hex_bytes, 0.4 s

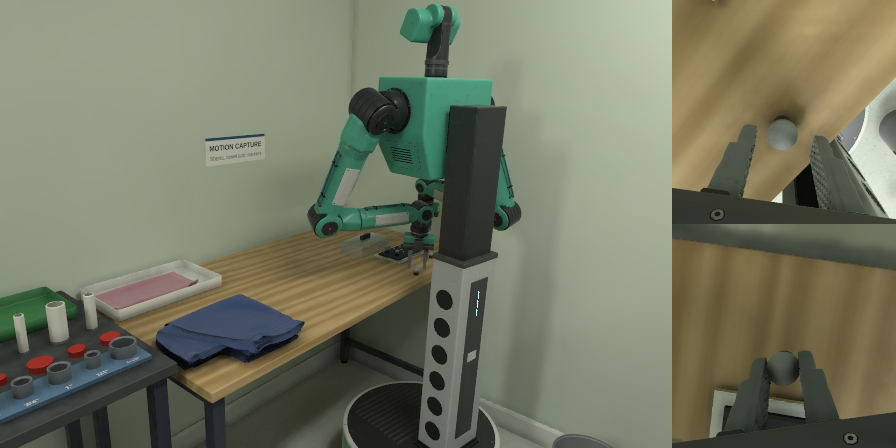R 408 620 2146, 9 97 23, 93 0 -37, 23. L 320 662 1791, 1 100 7, 99 0 -17, 43. Base. Camera 702, 1 27 96, 100 -3 0

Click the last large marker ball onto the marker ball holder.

5CE68B72D8AC7F0523E087F57F98CE8047F9800A39800800800
